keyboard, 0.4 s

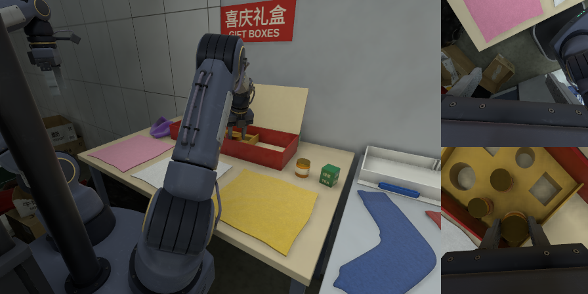R 57 366 846, -5 97 25, 98 0 21, 44. L -529 129 729, 0 100 0, 42 0 -91, 110. Base. Camera 433, -1 44 90, 100 3 0

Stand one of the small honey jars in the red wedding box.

R> d1 f10 x12
